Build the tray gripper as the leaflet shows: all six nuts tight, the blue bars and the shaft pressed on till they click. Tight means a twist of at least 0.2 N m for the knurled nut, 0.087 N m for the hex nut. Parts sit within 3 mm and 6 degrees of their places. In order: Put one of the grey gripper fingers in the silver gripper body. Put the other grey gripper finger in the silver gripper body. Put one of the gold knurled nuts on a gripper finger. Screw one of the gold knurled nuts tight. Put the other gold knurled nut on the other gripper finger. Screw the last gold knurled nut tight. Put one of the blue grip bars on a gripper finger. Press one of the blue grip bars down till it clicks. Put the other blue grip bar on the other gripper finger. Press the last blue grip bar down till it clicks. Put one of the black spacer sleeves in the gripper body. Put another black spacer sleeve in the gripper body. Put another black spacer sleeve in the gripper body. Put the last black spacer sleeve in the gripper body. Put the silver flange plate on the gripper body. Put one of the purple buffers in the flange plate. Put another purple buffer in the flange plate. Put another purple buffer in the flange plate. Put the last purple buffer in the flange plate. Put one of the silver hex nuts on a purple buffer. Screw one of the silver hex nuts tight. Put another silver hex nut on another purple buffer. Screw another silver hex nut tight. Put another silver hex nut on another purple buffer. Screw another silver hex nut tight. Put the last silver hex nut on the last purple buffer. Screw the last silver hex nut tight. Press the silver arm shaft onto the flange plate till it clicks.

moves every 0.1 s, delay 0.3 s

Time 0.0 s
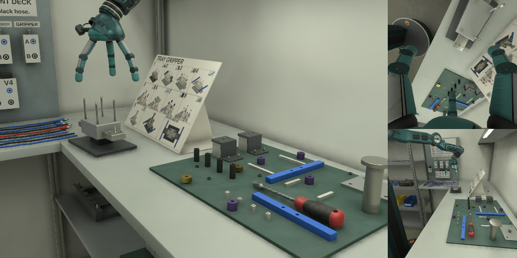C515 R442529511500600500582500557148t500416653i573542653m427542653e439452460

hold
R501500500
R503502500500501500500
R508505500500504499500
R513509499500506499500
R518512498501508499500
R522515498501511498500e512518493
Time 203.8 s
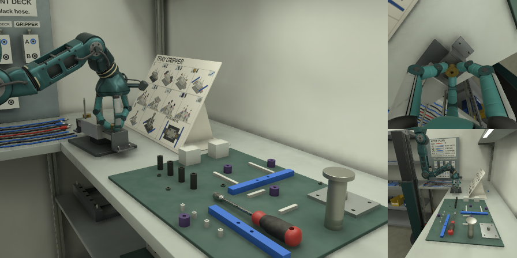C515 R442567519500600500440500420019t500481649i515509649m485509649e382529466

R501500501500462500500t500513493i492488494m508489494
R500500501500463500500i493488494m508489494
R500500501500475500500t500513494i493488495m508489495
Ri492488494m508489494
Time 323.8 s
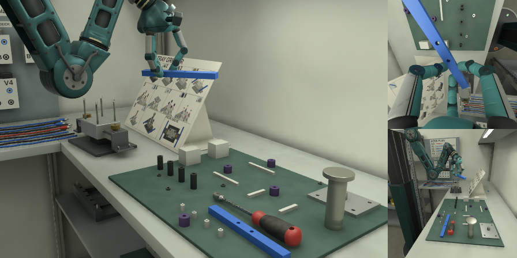C515 R482523482510599507401510495023t500482650i518510651m483510651e432522453

R487502511499492501500t501504498i490488493m503503499
R475506521498485501500t501504498i490488493m503503499
R468510530497482502500i490488494m503503500
R467513534497481503500t501503498i490488493m503503500
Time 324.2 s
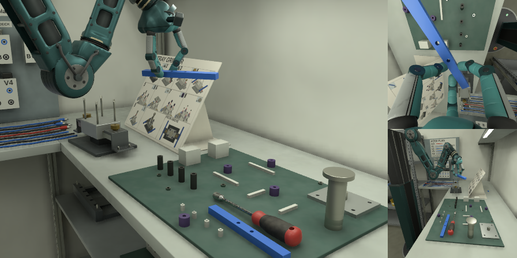C515 R482523482509599506401509493023t500482650i518510651m483510651e432522454

R466515537497481504500t501505498i489487493m505502500
R465517539497482504500t501506497i487486491m506501498
R464518541497483503500t501507497i486485491m508500498
R463519542498483501500t501507497i486485491m508501498
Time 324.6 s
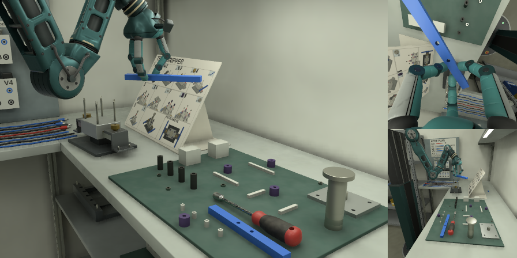C515 R469527495504600504406505468023t500482650i518510651m482510651e426523456

R462517541500483501500t501507497i488486492m507501498
R461515540501484501500t501507497i488486492m507501498
R459511539501485500500t501507497i488486492m507502498
R458508539501486500500t501507497i488486492m506502498
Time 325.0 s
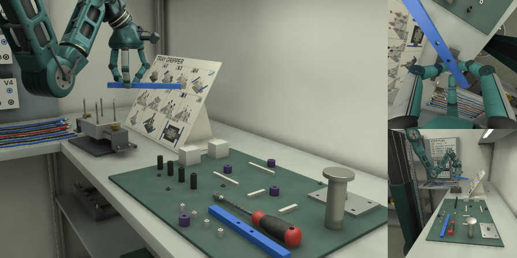C515 R454535512501600500416500445022t500482650i518510651m483510651e420523459

R456506538501486500500t501507497i488486491m506502498
R455504536501486501500t501507497i488486491m506502498
R455502535501486501500t501507497i488485491m506502498
R454501536501487500500t501507497i488485492m506502499
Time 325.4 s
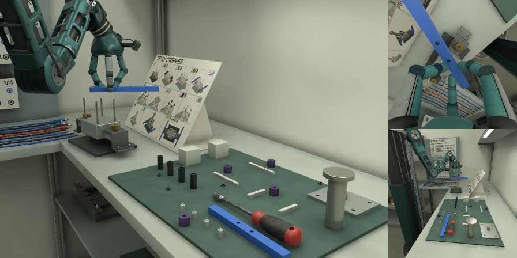C515 R436539528500600500430500428022t500483650i518510651m483510651e414522464

R454502535500487500500t501507497i488485492m506503499
R454505534500487500500t501507497i488485492m506503499
R455510532501488500500t501507497i488485491m506503498
R457516530501489501500t501507497i488485491m507503498
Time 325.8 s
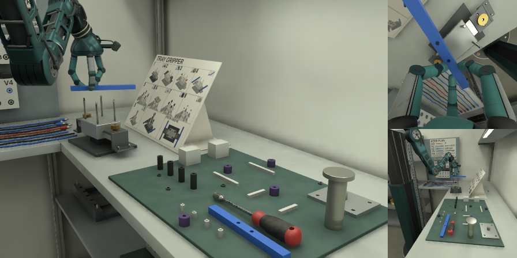C515 R417541544501600500446500416022t500483650i518510651m483510651e408519472

R467526523501491501500t501507496i488485491m506503498
R478536515501494501500t501507497i488485492m506503499
R490544507501497500500t501507497i488485492m506503499
R498545502501499500500t501506497i488485492m506503499
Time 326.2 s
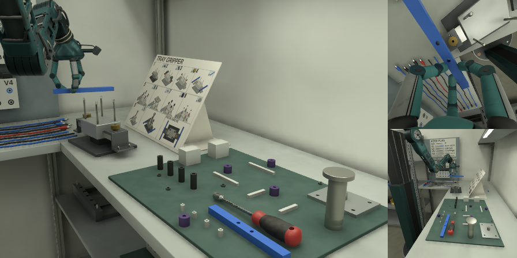C515 R399546557500600500461500408022t500483650i518510651m483510651e401514480

R501539499t501506497i488485491m507503499
R501530498t501507497i488485491m507503499
R501516499t501507497i488485491m507503499
Rt501507497i488485492m507503499
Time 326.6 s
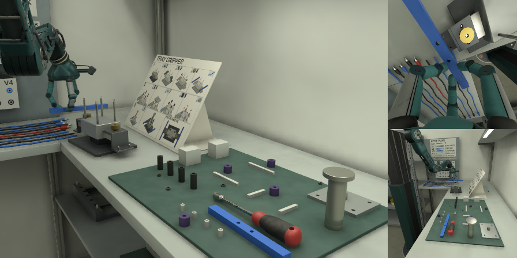C515 R395563560500600499465500406022t500483650i518510651m483510651e399514479

Rt501502499i492489495m503504499
Rt501502499i492489495m503504499
Rt501503499i490488494m503504500
Ri490488494m503503500
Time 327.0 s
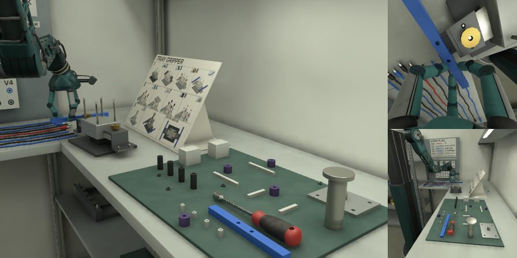C515 R395569559500600500465500406022t500483650i518510651m483510651e399515478

R501504500499499499500i490488494m503503500
R501511500498499498500t501503498i490488493m503503499
R501514500498499498500t501503498i490488493m503503499
R500513500t501503498i490488493m503503499
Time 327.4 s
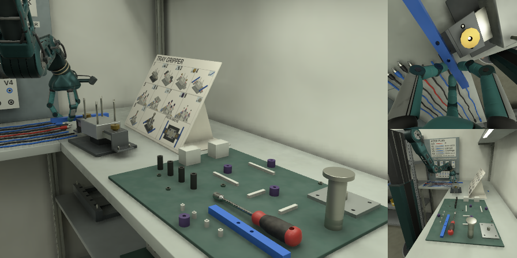C515 R395569559500600500465500406023t500482650i518510651m483510651e399515477

R500511499i490488494m503503500
R500509499t501503499i490488494m503503500
R500506500i490488494m503503500
Rt501503499i490488494m503503500
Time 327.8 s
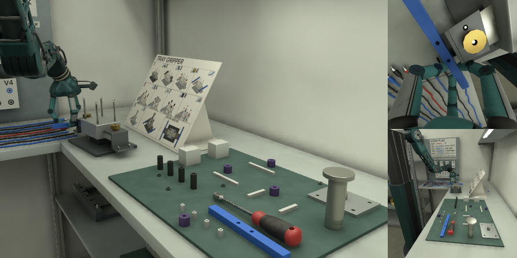C515 R396575559502600498466499406023t500482650i518510651m483510651e399514479

Ri490488494m503503500
Ri490488494m503503500
Ri490488493m503503499
R500500499i490488493m503503499
R500502499i490488493m503503499
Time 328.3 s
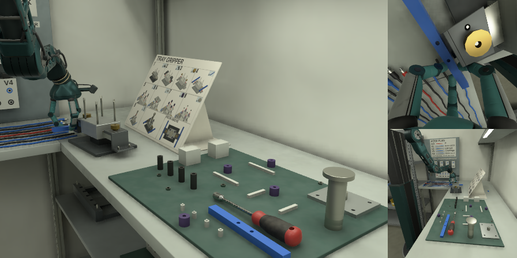C515 R396577559502600498466499406023t500482650i518510651m482510651e399514479

R500503500t501504498i490488493m503503500
R500503500t501504498i490488493m503503500
Ri490488494m503503500
Rt501503499i490488494m504503500
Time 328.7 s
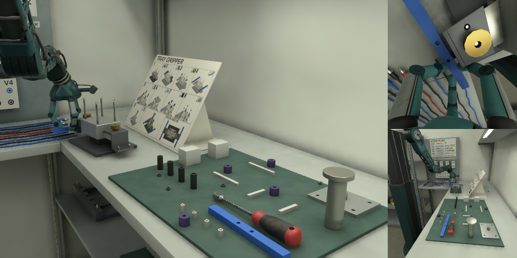C515 R396578559502600498466499406023t500482650i518510651m482510650e399515479

R501501500499500500500t501503499i490488494m504503500
Rt501503499i490488493m504503499
Rt501503499i490488493m504503499
Rt501503499i490488493m504503499
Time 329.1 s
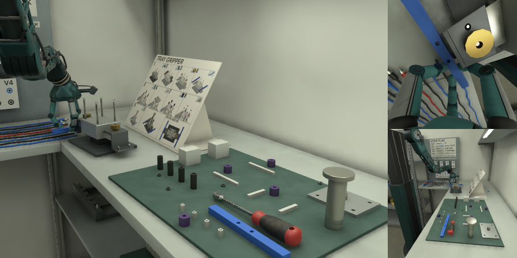C515 R396578559502600498466499406023t500482650i518510651m482510651e399514479

Rt500502499i495494497m502502500
Rt500501500i500500501
Rt500499500i501500500m499501500
Rt500498500i501501500m498501500
Rt500497500i501501499m497502500
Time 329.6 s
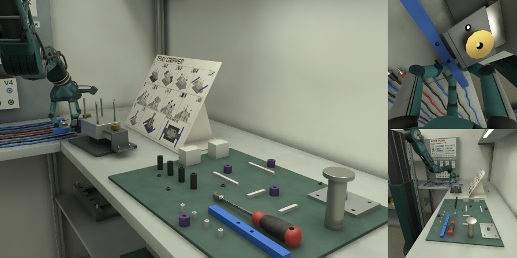C515 R396578559502600497466498406023t500482650i518510651m482510651e399514479

R500500500t500496500i502501499m497502500
Rt500491501i505503500m494503500
Rt500490502i505503501m495503501
Rt500493502m495503501
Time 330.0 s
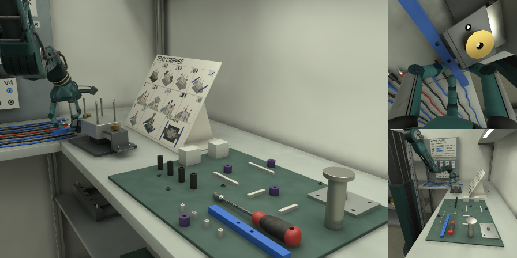C515 R396578559502600497466498406027t500480650i520512651m481511651e399514479

hold
hold
hold
hold
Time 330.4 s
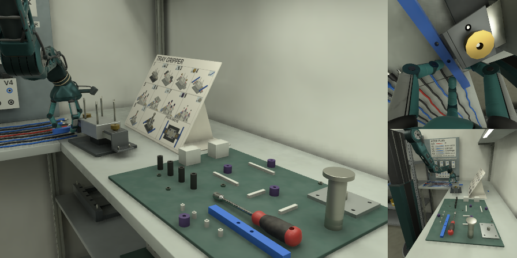C515 R396578559502600497466498406041t500471652i525514652m475514652e399514479

hold
R500491500
R500483500501501500500
R502483500501506501500i501501500
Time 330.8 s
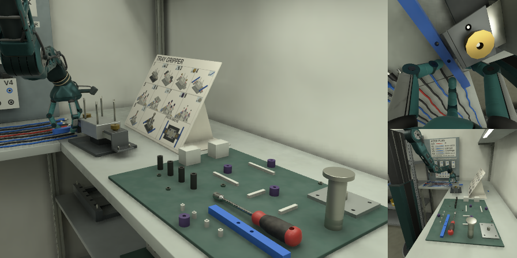C515 R396578559502600497466498406043t500470652i525515652m474515652e399514479

R503490500501513501500
R505494501501517500500
R504497501501519500500
R504499501501519500500
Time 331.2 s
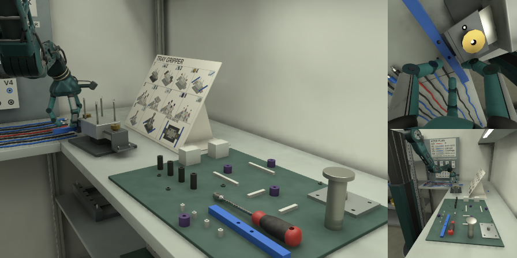C515 R396573559502600498463499407043t500470652i525515652m474515652e399515479

R504499501500519501500
R505499501500519501500
R505501501500517500500
R503505501500511500500
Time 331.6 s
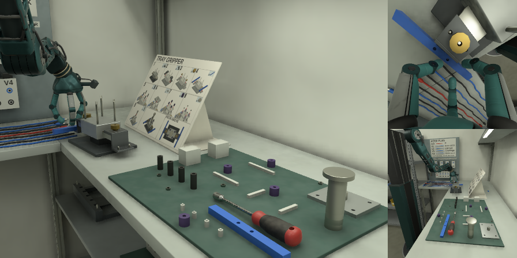C515 R398572560501600500440500420044t500470652i526515652m474515652e398513480

R501508500
R500508499500501500500
R500507500
R500506500
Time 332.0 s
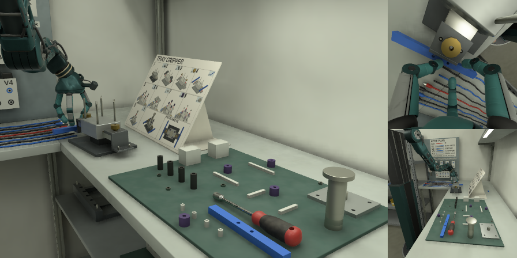C515 R399572560500600500424500436044t500470652i526515652m474515652e397511484

R500508499t500499501
hold
Rt500497502
hold
